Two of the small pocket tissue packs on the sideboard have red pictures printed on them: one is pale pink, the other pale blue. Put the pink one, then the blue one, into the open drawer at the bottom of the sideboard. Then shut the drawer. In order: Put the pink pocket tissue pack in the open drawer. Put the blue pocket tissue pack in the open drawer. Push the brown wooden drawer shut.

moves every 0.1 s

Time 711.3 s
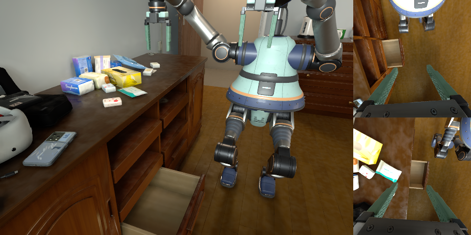C527 R482543493500600500593500463080e512500556 L566531443499600500593501463080e627501466

R500500500500500500490
R494504497500503500500
R485511492499508501500
R476518486499513502500
R470522483499516502500e487508481
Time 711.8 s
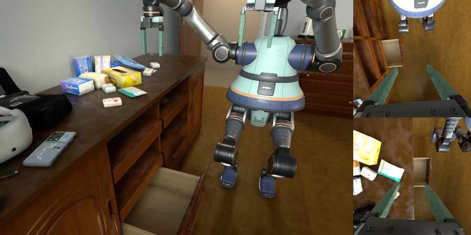C527 R476548490499600500588501453070e510500552 L566531443499600500593501463080e627501466

R467524481499518502500e484513479
R466526480498518502500e487511477
R466526480498518503500
R465525481498519503500
R465525480497519502500
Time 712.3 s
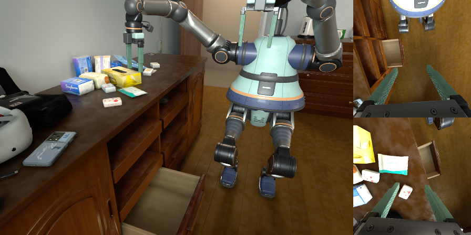C527 R457561480495600499568503426070e503506538 L566531443499600500593501463080e627501466

R466525480497518502500e489519471
R467525481497518502500e489522471
R468524482497517502500e491523470
R474520485497514502500
R480516488498511502500
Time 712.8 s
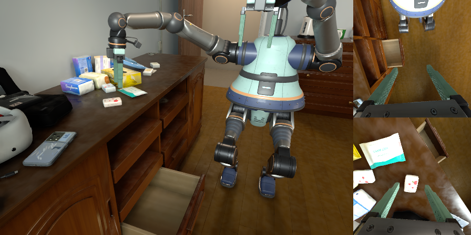C527 R439575470490599496539500408070e498517522 L566531443499600500593501463080e627501466

R487509492499507501500
hold
hold
hold
R499502500
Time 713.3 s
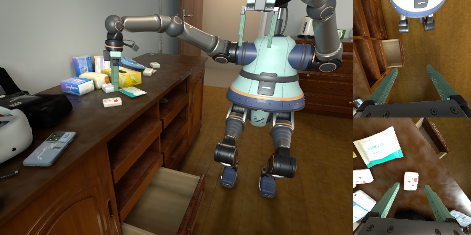C527 R437576469490599496535500406070e498521517 L566531443499600500593501463080e627501465

R497513500
R495524500499500501500
R495530500
R496530500
R497525499
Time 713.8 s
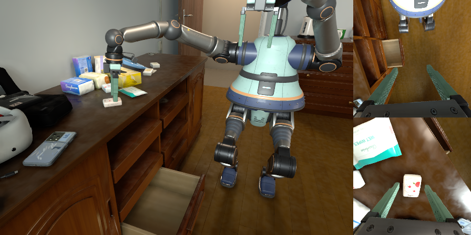C527 R435589469489599495535500406070e495525518 L566531443499600500593501463080e627501466

R498518499
R499508499
R500503500
hold
R500499501500500500473
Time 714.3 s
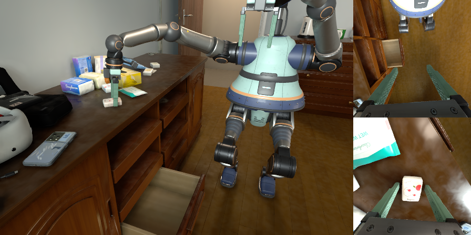C527 R435593468489599495535500406070e495526518 L566531443499600500593501463080e627501466

hold
R500500500
hold
hold
hold
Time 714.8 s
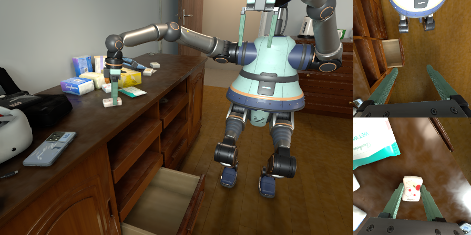C527 R435593468489599495535500406044e495526518 L566531443499600500593501463080e627501466

R500498500
R501487500
R501475500
R501471500
R501476500
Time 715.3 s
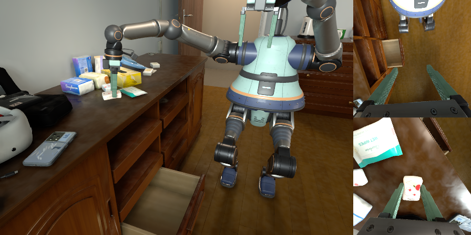C527 R435583469489599495535500406044e496524518 L566531443499600500593501463080e627501466

R501486501
hold
R500500500
hold
hold
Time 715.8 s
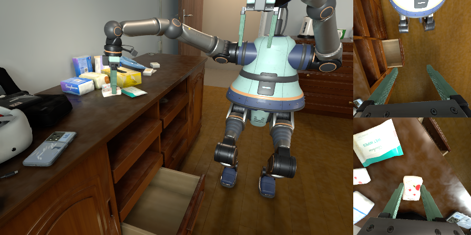C527 R435581469489599495535500406044e496523517 L566531443499600500593501463080e627501466

hold
R510496506497499500500
R522493513494498500500
R529491518490497499500
R531494517489496498500
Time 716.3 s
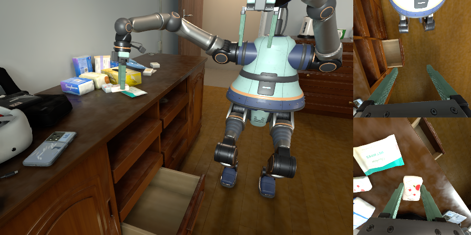C527 R445578474490598484538489408044e496517535 L566531443499600500593501463080e627501465

R531495516489496498500
R528495514490496498500e502511550
R525497513491497497500e501518542
R523498513491497497500e500525539
R523498511491496497500
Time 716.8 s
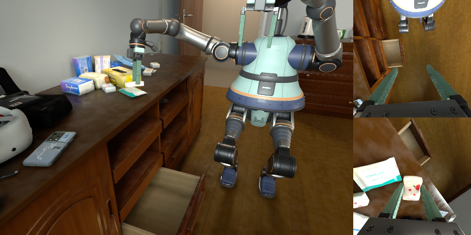C527 R459577481496594465543471415044e496525562 L566531443500600500593501463080e627501466

R525498509491495497500
R525498508491494497500
R527499506490493495500
R533500502489491493500
R535500495490488492500
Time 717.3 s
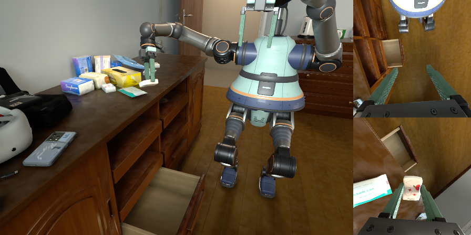C527 R475577483510585449551451429044e501530577 L566531443499600500593501463080e627501466

R534501485493485492500
R530503475497484493500
R524505469500484494500
R518508468502485494500
R513511469504486495500e475566444
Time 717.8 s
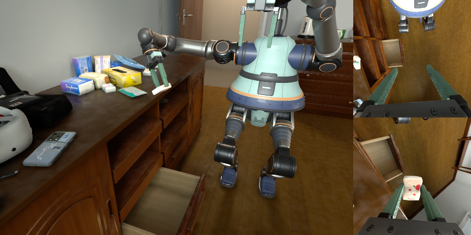C527 R488580469534581453562443447044e492546565 L566531443499600500593501463080e627501466

R510514470505488496500
R511517468506488497500
R511526466508486498500
R510534466511485500500
R508542471513487503500
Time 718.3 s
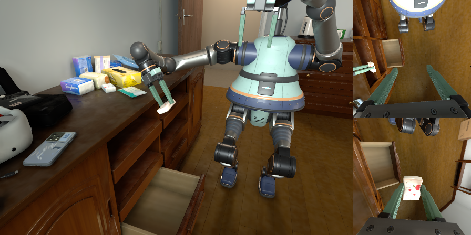C527 R494593451546586477573448455044e489568530 L566531443499600500593501463080e627501466

R507548476514489505500e510502454
R504552483514491507500e511502465
R501553489513493509500e512506470
R501555494513495510500
R501555497513496510500
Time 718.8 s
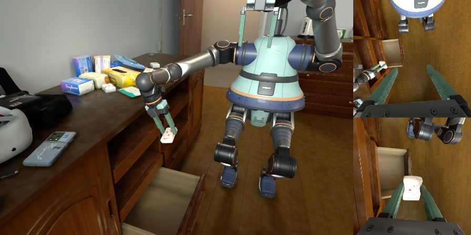C527 R495621445534594506585472456044e496572510 L566531443499600500593501463080e627501466

R501556500512496510500
R500555503511496510500
R500556506510497511500
R500554508508498511500
R500554510507498511500
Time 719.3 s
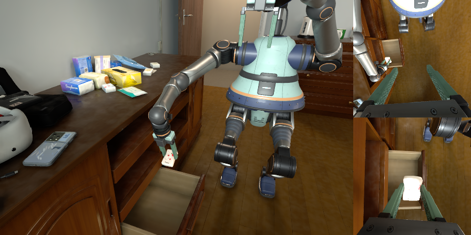C527 R495650447515595526591497458044e505580500 L566531443499600500593501463080e627501466

R499554511506498511500
R500554513505499510500
R500553515503499510500
R500553517501499509500
R500551519499499508500
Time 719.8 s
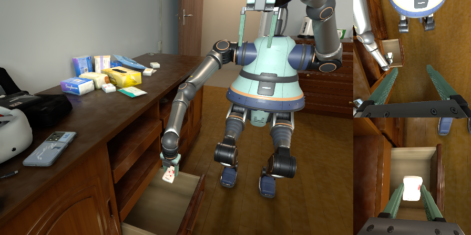C527 R495677454499595532591514461044e513592498 L566531443499600500593501463080e627501466

R500549521497499507500
R501548522494499506500
R501548525492499505500
R501546526490498503500
R501545527489498502500e495514532
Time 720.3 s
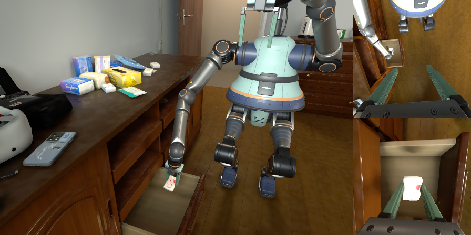C527 R496705468489597519590518461044e515603511 L566531443499600500593501463080e627501466

R502544528487499502500e497512532
R503544529486499501500e501514533
R502542528486498500500e506515529
R502540527487498500500
R502535522489499500500
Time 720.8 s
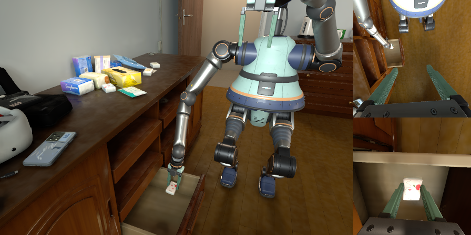C527 R497726482488599498591510460044e517610526 L566531443499600500593501463080e627501466

R502529516493500500500
R501519509497500500500
R501509505
R500503501
hold
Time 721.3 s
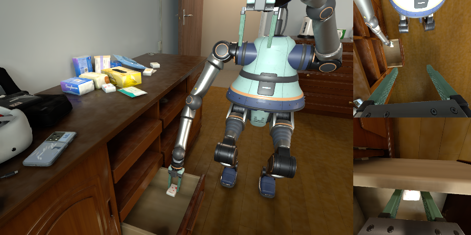C527 R498735487488599491591508460044e524615524 L566531443499600500593501463080e627501466

hold
hold
hold
R500502500e498502501 L500503500e500503500
R500509500e498509501 L500510500e500510500
